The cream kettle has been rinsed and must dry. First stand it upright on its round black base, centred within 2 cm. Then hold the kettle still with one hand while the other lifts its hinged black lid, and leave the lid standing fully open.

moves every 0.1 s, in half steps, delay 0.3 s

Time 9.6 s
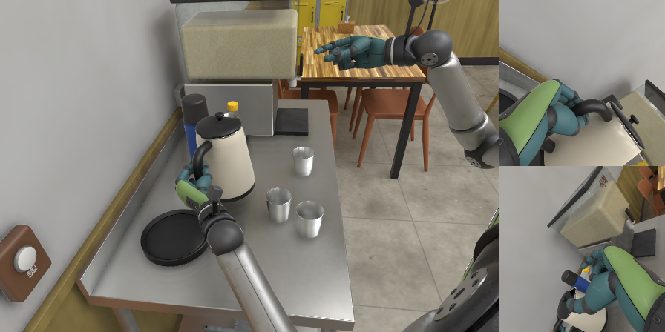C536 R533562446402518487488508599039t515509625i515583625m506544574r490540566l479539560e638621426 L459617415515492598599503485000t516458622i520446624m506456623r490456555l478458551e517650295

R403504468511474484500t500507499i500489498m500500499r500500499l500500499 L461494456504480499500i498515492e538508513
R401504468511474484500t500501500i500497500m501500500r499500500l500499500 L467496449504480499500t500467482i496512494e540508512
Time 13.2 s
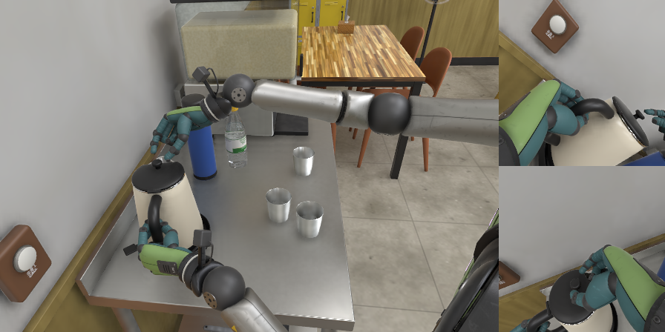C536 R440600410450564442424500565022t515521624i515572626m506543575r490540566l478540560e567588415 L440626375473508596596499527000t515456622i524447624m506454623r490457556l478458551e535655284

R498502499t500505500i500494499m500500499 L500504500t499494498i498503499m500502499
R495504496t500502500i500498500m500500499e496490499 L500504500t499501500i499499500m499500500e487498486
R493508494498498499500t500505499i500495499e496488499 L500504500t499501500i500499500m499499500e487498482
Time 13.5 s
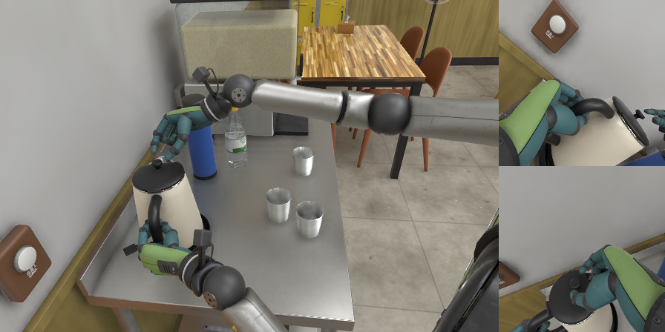C536 R441600410450564442424500565022t515521624i515572626m506543575r490540566l478540560e567588415 L440627376473508596596499527000t515456622i525448623m506454623r490457556l478458551e535655284

R495510496t500499500i500502500m500500501e495490496 L500506500t499501500i500499500m500498500e488498484
R493510496500498500500e493494496 L500512500494500498500t498502500i500498500m500497500e486498484
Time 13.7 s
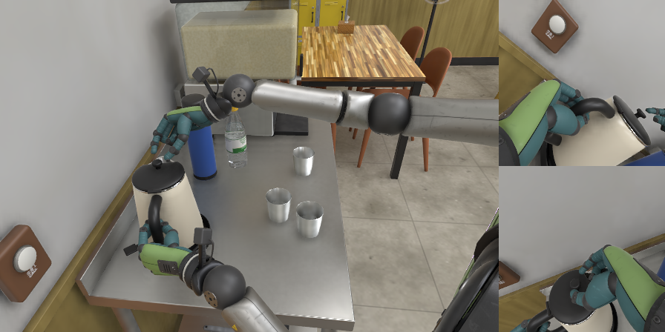C536 R440600410450564442424499565018t515523624i515570625m506543574r490540566l478540560e567588415 L440627375473510596596500527000t516457622i524447623m507454624r490457556l478458551e535655284

R491510493e493494494 L501520498487500496500t498508500i500493500m500490500r500501502l500501501e479496477
R493512494e493494494 L499526498481500495500t498511501i500491501m500485501r500502503l500501503e470494473
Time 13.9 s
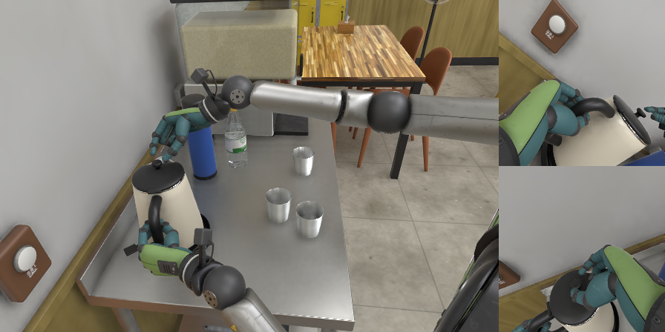C536 R440601409450564442424500565016t515525624i515568625m506543574r490540566l478540560e567586415 L440627375473511596596500527000t517458622i524445624m506453624r490457556l478458551e533655282

R495514495e495494496 L499532498477500493500i500493501m500488501r500503504l500501504
R495512496500498500500e495494496 L499534498475500493500t500504501i500498501m500494501r500501506l501503504
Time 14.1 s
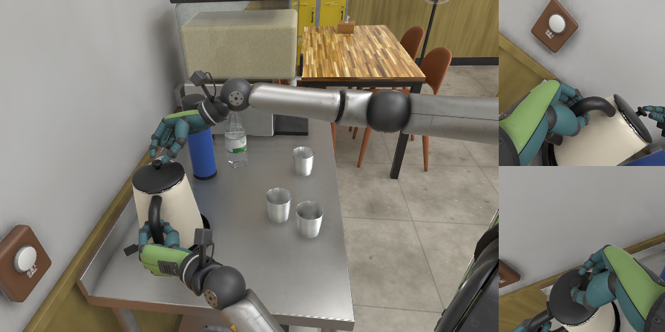C536 R439602409451564441424500564017t515525624i515569625m506543574r490540566l478540560e566586415 L440628376473512596596500527000t517458622i524444624m506451624r490457556l478458551e532655280

R495510496e495494496 L499534498475502493500r500500504l501502505
R495508495e497494497 L499530498479502494500t500501501i499501501r500500502
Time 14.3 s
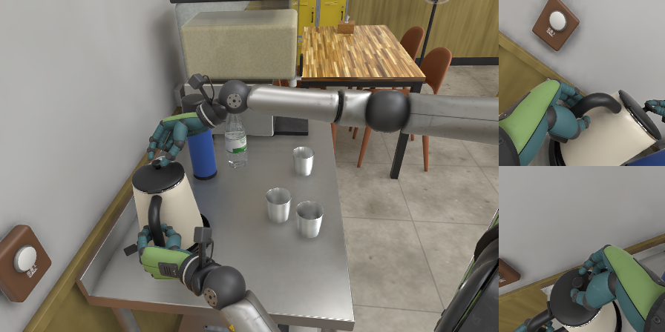C536 R438603408451564441423500564018t515524624i515570625m506543575r490540566l478540560e565585414 L440631375473520594596500527009t515465623i524439624m506443624r490458558l478459552e529654277

R497508495e498496499 L499524498483500495500r500500502
R499506498e498494499 L501516498487500496500r500500502l501500502
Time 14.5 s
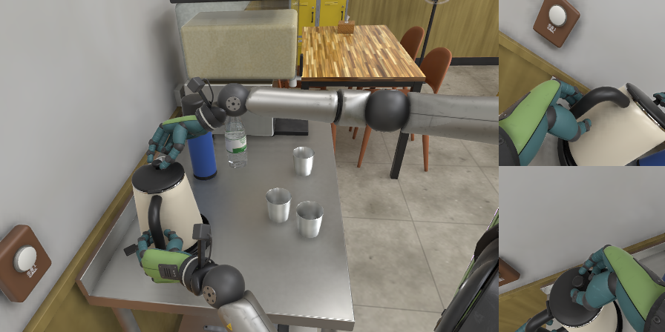C536 R438605408451564441423500564018t515524624i515570625m506543575r490540566l478540560e565584414 L440636375474529592596500527017t515469623i524436625m506437625r490460561l478460555e526653276

R498506499e498494499 L500512500490500497500r500500502
hold
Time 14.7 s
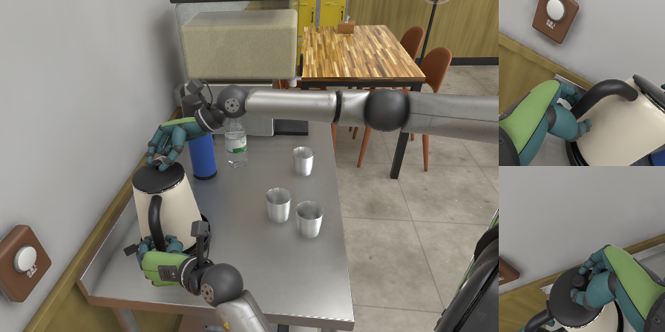C536 R437606407451564441423500564018t515524624i515570625m506543575r490540566l478540560e565584413 L440639374475537590596500526018t515469624i524436625m506437625r490459563l478461558e524653274

Rt498500500
Rt497500500 Lr500500501
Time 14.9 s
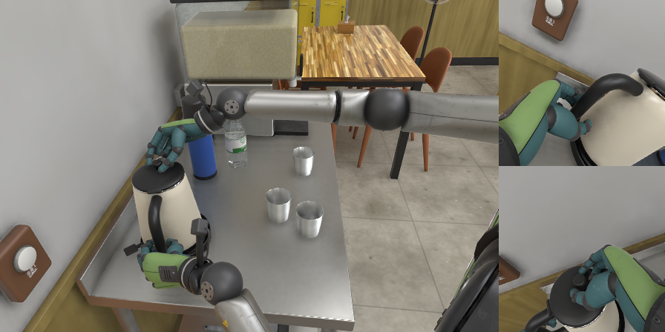C536 R437606407451564441423500564018t516524624i515570625m506543575r490540566l478540560e564583413 L440641374476541588596501526018t515470624i523437626m506437625r490459564l478461558e523652274

hold
Rt497502500i499498500 Lt500496500i500504500m500502501
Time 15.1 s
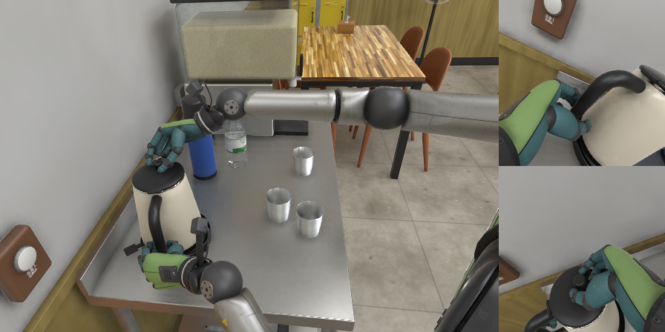C536 R437606407451564441423500564018t517523624i515570625m506543575r490540566l478540560e564583413 L440642374476544587596501526018t515470624i523437626m506437625r490459565l479461560e522652274

R501502502t498504500i500496500 Lt500495500i500506500m500504501
R503502505i500496500 L500498500t500495500i500506500m500505500
Rt498505500i500496500e503492505 L502498501t500495500i500506500m500506500
Rt498504500i500496500 L502500499t500495500i500506500m500506500
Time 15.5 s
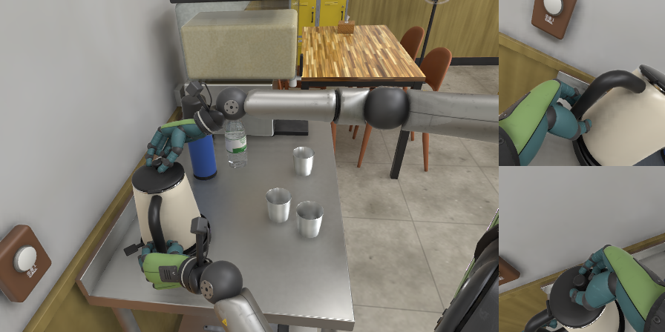C536 R437606407451564441423500564018t517524624i515569625m506543575r490540566l478540560e564583413 L440642374476544587596501526015t515468624i523439626m506438626r490459566l479461560e522652274

Rt498505500i500496500 Lt500495500i500506500m500506500
Rt497506499i500496500 Lt500497500i500502499m500505499
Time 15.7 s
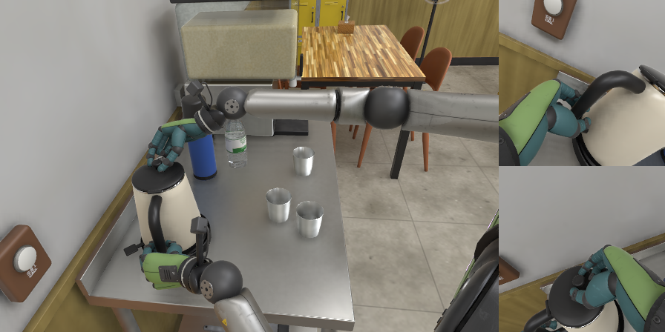C536 R437606407451564441423500564014t517526624i515567625m506543575r490540566l478540560e565583414 L440642374476544587596500526008t515465624i523443626m506441626r490459566l479461560e522652274

Rt497506499i500496500 Lt502484494i497511495m500506496r500500498l500499498
Rt497501499i500496500 Lt504468485i495520491m499511492r500500497l500500497
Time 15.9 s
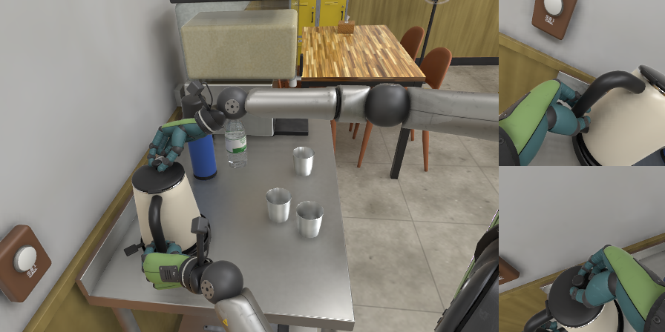C536 R437606407451564441423500564012t518527625i515564625m506543575r490540566l478540560e565581414 L440642374476544587596501526003t515462625i524444627m506445626r490459566l479461560e522652274

Ri500495500 Lt506459477i494523488m499514490r500500497
R499500502i500495500 Lt505465480i495518491r500500497l501500497
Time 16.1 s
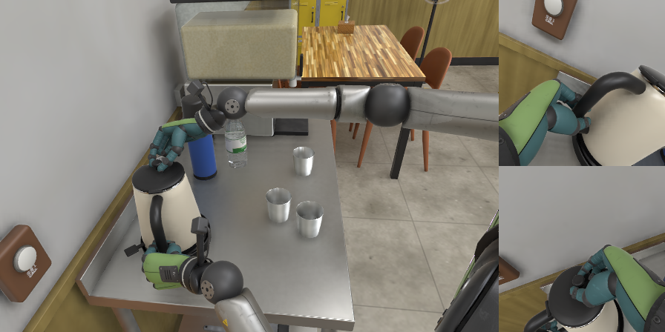C536 R437606407451564441423500564010t518528625i515562625m506543575r490540566l478540560e565581414 L440642374476544587596500526004t515465626i525443628m506449625r490459566l479461560e522652274

R499498504i500495500 L501500498t504468482r500500497
R500496506t497503499i500498499 L501502498r500500497l501499498
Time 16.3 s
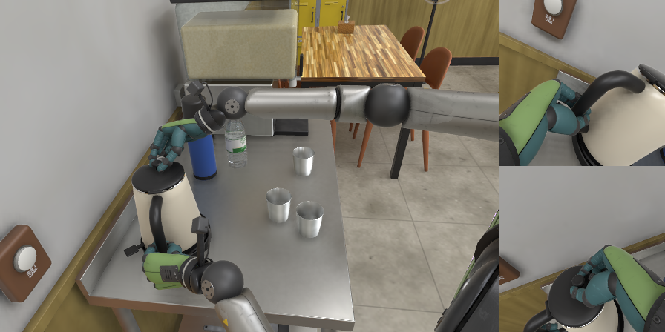C536 R437606407451564441423500564009t518527625i516559625m506543575r490540566l478540560e565581414 L441642374476544587596500526000t516458623i524449625m505451622r490459564l479461558e523652274

R500492506t499520494i503484493m500500498r500500498l501500499e499486502 L501502498r500500497l500500498
R500490508t502535487i506472485m500500497r500500497l501500497e499480504 L501504496
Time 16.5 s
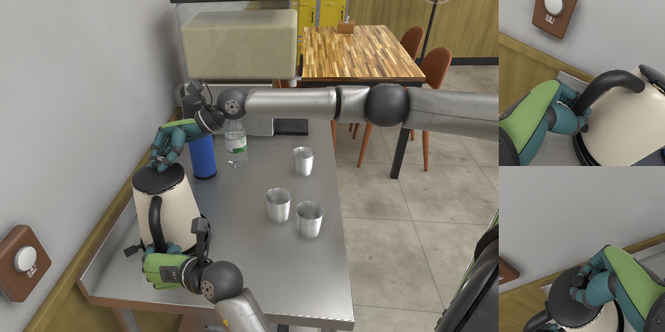C536 R437606407451564441423500564009t518526625i516557626m506543575r490540566l478540560e565581414 L440642374476544587596500527000t516456622i525449625m505452622r490459562l479461556e523652274

R499488510t504543480i507466479m500500497r500500497e499484504 Lm500512493r500499497l500500498
R501484513m500500497r500500497l500500497e499486502 L502506494
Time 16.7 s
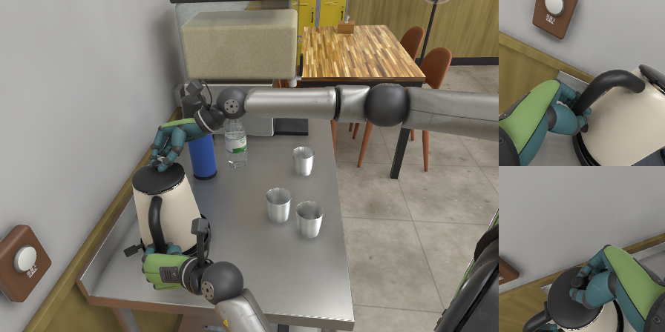C536 R437606407451564441423500564010t517525625i516556625m506543575r490540566l478540560e565581414 L440642374476544587596500527000t516457622i525449625m505452622r490460560l479460555e523652274

Rt503541481i507467480m500500497r500500497
Rt503541481m500500497r500500497l500500498 Li494518491r499499499l500499499
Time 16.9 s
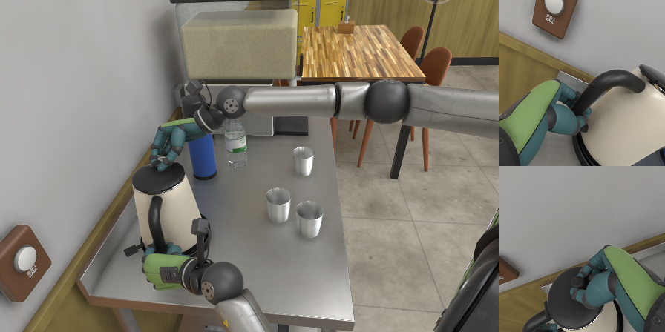C536 R437606408452565441423500563007t517526624i516554625m506543573r490540564l479540558e564579414 L440642374476543587596500526000t516457622i525449625m505452622r490460559l479461554e523652274

Rm500500497r500500497l501501498
hold
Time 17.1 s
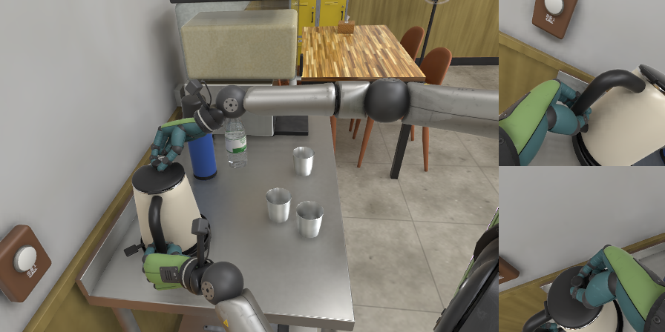C536 R437606408452565440422501563006t518527624i516554624m506544571r490540562l479540556e564579414 L440642374476543587596500526000t516457622i525449625m505452622r490459557l479460552e523652274

Rm500500497r500501498l500501498 Lr500499499l500499499
R500480515 L500508492
R500478515m500500497r500501498l500500498
R499476516 L501510490
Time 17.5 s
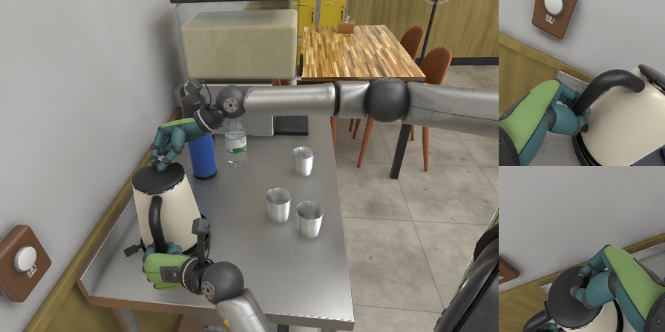C536 R437606408452565441422501563006t518527624i516554625m507544567r490540558l479541553e564579414 L441642374476543587596501526000t516456622i523449625m505452622r490458556l478459551e523652274

R499474516i508466478m500501498r499501499l500501499
Lt503469483i495519491
hold
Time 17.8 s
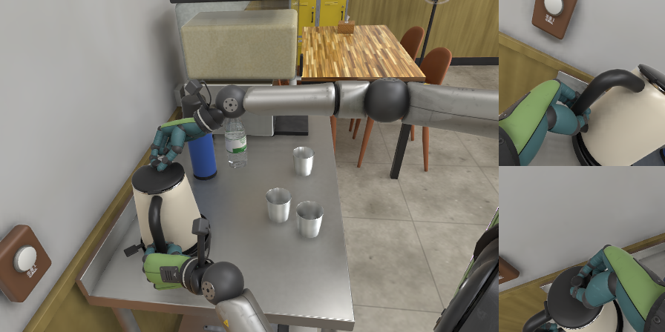C536 R437606408452565441422501563007t518527624i516554625m507544565r490541557l479541552e564579414 L441642374476543587596501526000t516456622i523448625m505452622r490457556l478459551e523652274

R501476517r500502499
hold
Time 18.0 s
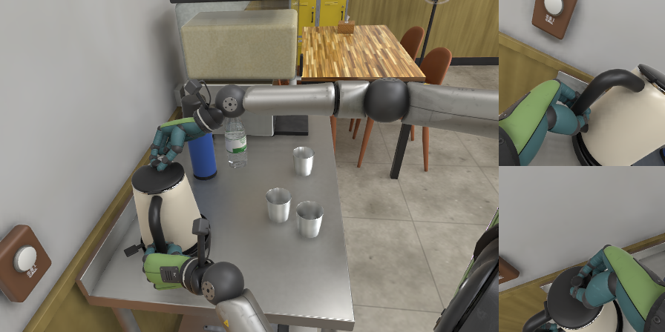C536 R437606408453565441422501563007t517527624i516554625m507544564r490541557l478541551e564578414 L441642374476543587597501526000t516456622i523448625m505452622r490457556l478459551e523652274

L501512490
R499472518
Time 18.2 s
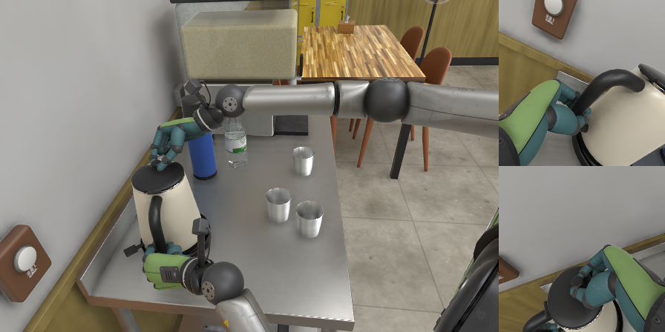C536 R437606408453565441422501563007t517527624i516554625m507545563r490542556l478542551e564578414 L441642374476543587596501526000t516457622i524448625m505452622r490457556l478459551e523652274

R500470521 L501512488t501469483
R500468521 L499514487
R500468521 L500516485t504468481i494518491m500511493
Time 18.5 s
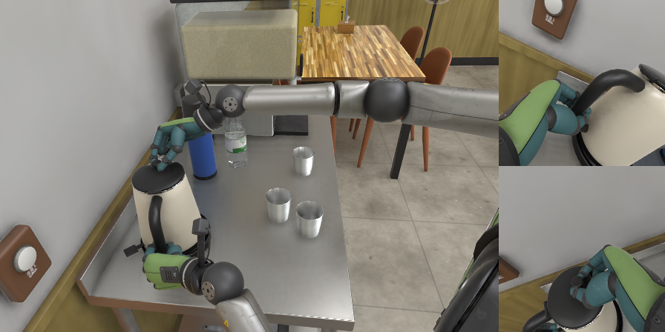C536 R437606408453565441422501563007t517527624i516554625m507545563r490543556l478542551e564578414 L441642374476543587596501526000t516457622i524448625m505452622r490457556l478459551e523652274

R502478523
hold
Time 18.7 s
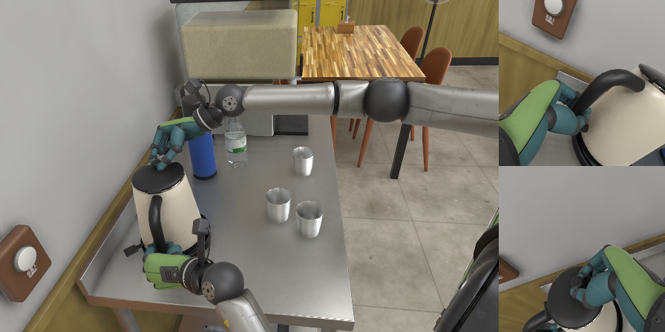C536 R437606408453565441422501563007t517527624i516554625m507545563r490543556l478542551e564578414 L441642374476543587597501526000t516457622i524448625m505452622r490457556l478459551e523652274

hold
R502486523502502501500t503542482i507471482 L499514487
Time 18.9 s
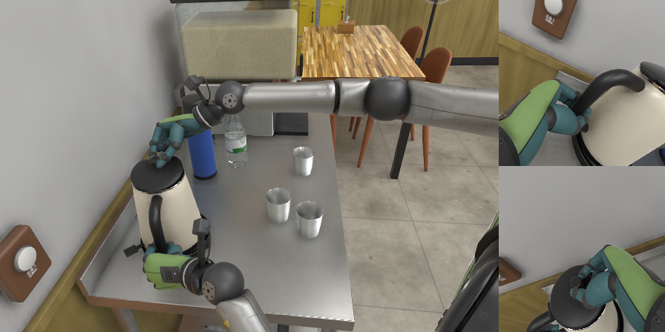C536 R437603408452565441422500563007t517526625i517551623m507545563r490543556l478542551e564577414 L441642374476543587597501526000t517456622i525448625m505452622r490457556l478459551e523652274

R502482515513502504500t501521494i503485493 L499512489
R505478504525502507500t500500499i500499500 L500508494
R505476495531502509500t500499500i500501500 L499504496
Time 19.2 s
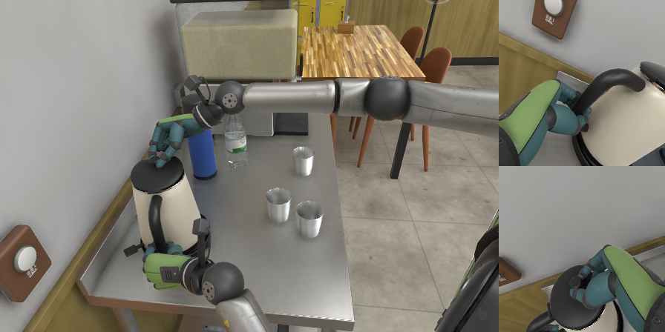C536 R437603408452565441422500563007t517525625i517551623m507545563r490543556l478542551e564577414 L441642374476543587597501526000t518456622i525448625m505452622r490457556l478459551e523652274

R505478489535500510500i500502500 L499500498
R505482481535498510500t499502500 L501500498
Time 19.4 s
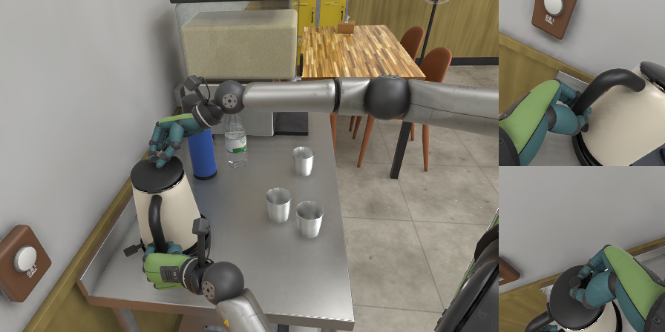C536 R436603408451567444422497563008t517525625i517551624m507545563r490543556l478542551e564576414 L441642374476544587596501526000t518456622i525448625m505452622r490457556l478459551e523652274

R505486474535498510500e505468505 L500500500
R504488472535498508500i500499499
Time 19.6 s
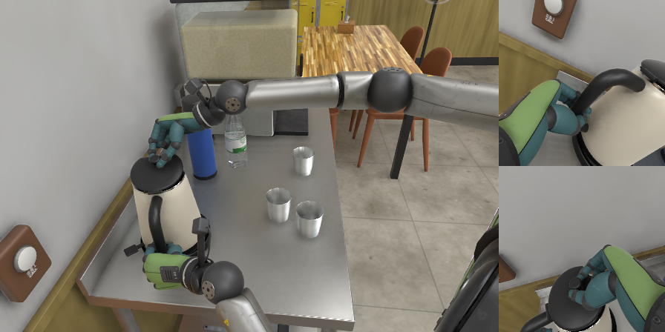C536 R437601407449571452423487563012t518521625i517552624m507545563r490543556l478542551e566573417 L440643374476544587596501527000t517455622i525448624m505452622r490457556l478459551e523653275

R502486471533496507500t496507499i499503501m500499511r500497510l501497508
R502486470533496507500t496508500i499503501
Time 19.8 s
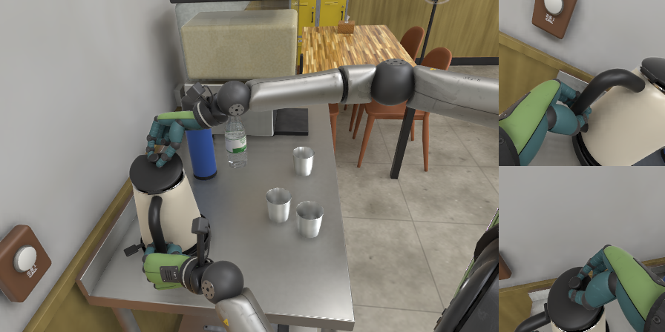C536 R437599405447575462423476560012t518522625i517554624m507545563r490543556l478542551e567569418 L440643374476544587596500527000t517455621i525448624m505452622r490457556l478459551e523653275

R502488470535496508500r500498508
R502488471535496508500t499504499i501496499r500500502
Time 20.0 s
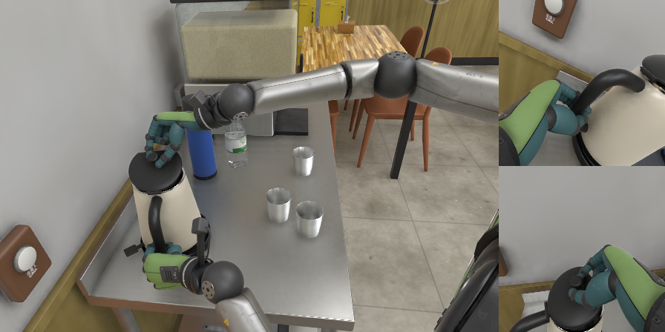C536 R438598403445578472424466555012t519523625i516556625m507545563r490543556l478542551e567566418 L440643374476544587596500527000t516455621i525449624m505452622r490457556l478459551e523653275

R502490471535496508500t499507498i502490497m500500497r500500498l500501498e493496494 L500500500
R502492470535496508500t498504498i501492498r500500497
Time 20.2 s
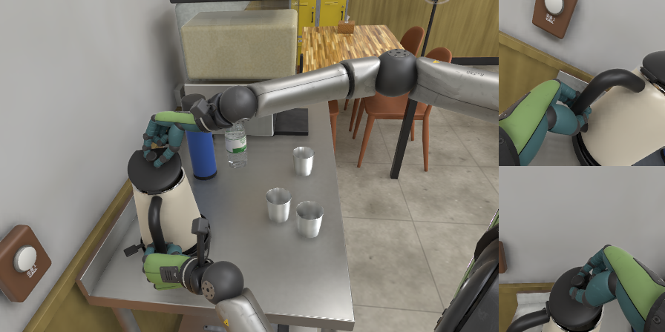C536 R438596401443580481424458550009t517527625i516560626m507543572r490540563l479539557e567565418 L440643374476544587596500527000t516455621i525449624m505452622r490457556l478459551e523653275

R503494468535496508500t498502499i501494498m500500497r500500497l501500497e493510494
R502498470536494506500i501496499m500500497r500501497l500500498e493522494
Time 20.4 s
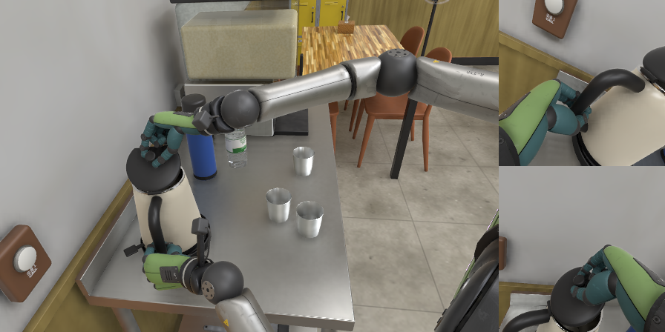C536 R438594398441580491425450542008t517529625i515561626m507544574r490540566l479539559e567565418 L440643374476544587596500527000t516455621i525448624m505452622r490457556l478459551e523653275

R502500470536494506500t498501500e492528491
R502502470534496505500t498503499i501494498e492532491 Lt505470483
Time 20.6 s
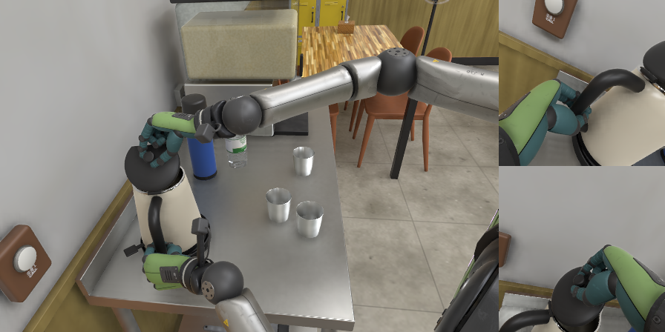C536 R438593395439579500426442534007t517530624i516560626m507544571r490540564l479540557e566564417 L440643374476544587596500527000t516455621i525448624m505452622r490457556l478459551e523653275

R504506470534496505500i501493498e493534490
R503508476530496504500t499503499m500500499r500500499l501501499e494532492
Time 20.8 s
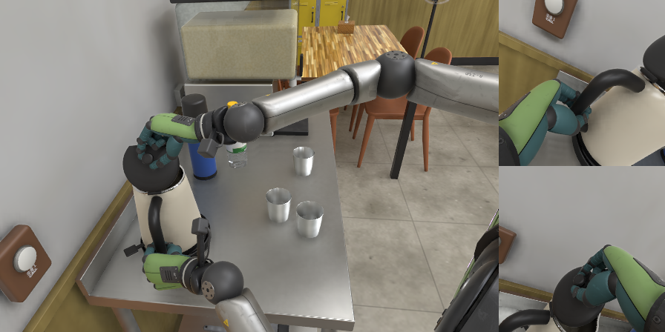C536 R439592392437577510427437524007t517530624i516560626m507544570r490540562l479540556e565566416 L440643374476544587596500527000t516455621i525449624m505452622r490457556l478459551e523653275

R503508482522496502500t499505499i501492498m500500498e496520493
R500506492513498499500t499506499i501490497m500500497r500501498l500501498
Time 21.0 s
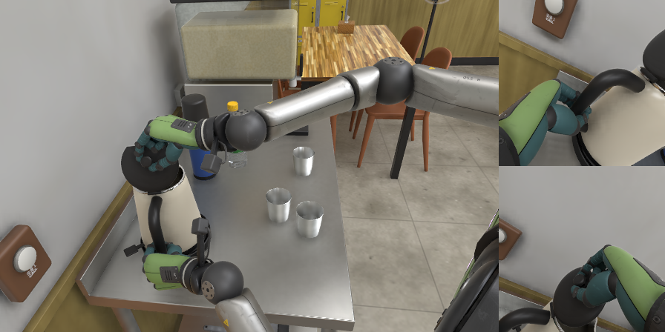C536 R439592389435574519428432515007t517530624i516560626m507544569r490541561l478540555e564569415 L440643374476544587596500527000t516455621i525448624m505452622r490457556l478459551e523653275

Rm500500497r500501497l500500498
Rt499505499i501492498m500500497l500501498
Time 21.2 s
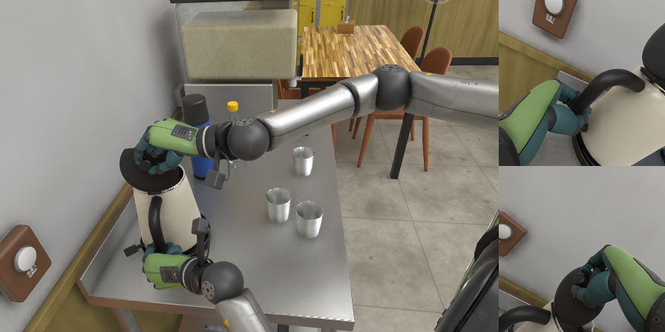C536 R439592386433570526429430505006t517530624i516559625m507544568r490541561l478540555e564573414 L440643374476544587596500527000t517455621i525448624m505452622r490457556l478459551e523653275

R499506502500500500500t499503499i501493498m500501498
Rt499502499i501494498m499500500
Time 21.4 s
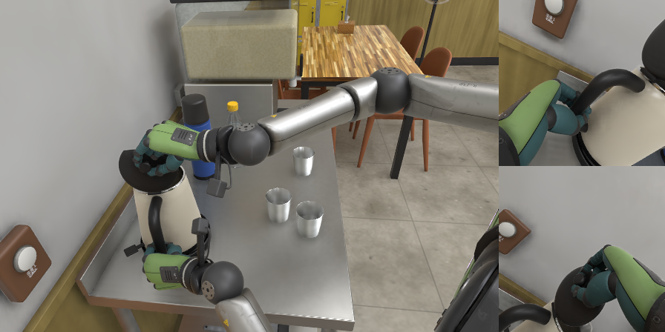C536 R439592385433568529429430501005t517531624i516559625m507544567r490541560l479541554e563573414 L440643374476544587596500527000t517455621i525448624m505452622r490457556l478459551e523653275

Rt499500500i501496499m499500502r500500501l500499501
Ri501497499m500500502 Lt504476488i495514494m500508495
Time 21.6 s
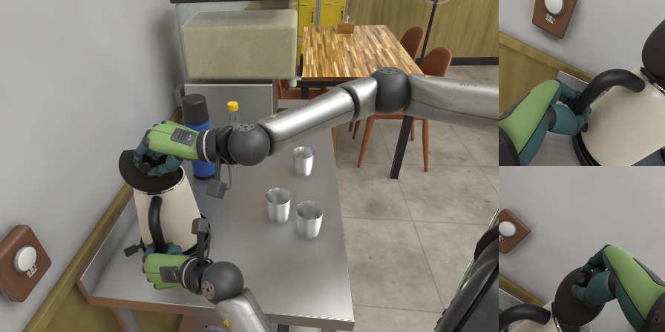C536 R439592385433568529429430501005t517531624i516559625m507544565r490542558l478541553e563573414 L440643374476544587596500527000t517455621i525448624m505452622r490457556l478459551e523653275

Ri500499500m501500500l501500500 L500498500t501492497i498505499m500503499
Rt499500500i499500500m501500498r500500499l500501499 Lt500501500i500499500m501500500
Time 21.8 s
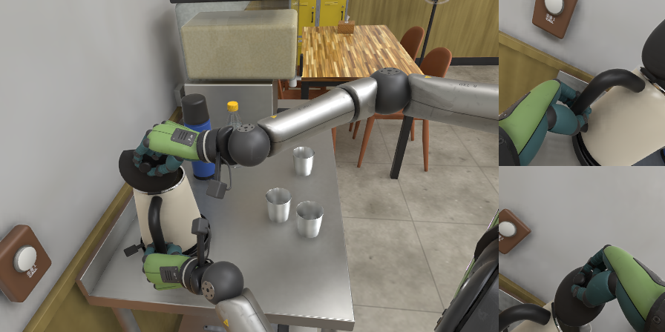C536 R439592385432568529429429501006t517531624i516559625m507545564r490542557l478542552e563573414 L440643374476544587596500527000t517455621i525448624m505452622r490457556l478459551e523653275

Rt500499500i500501500 L500498500t501501500m502499500
R502502501t500498500i500501500 Lt500501499i500499499m500498499
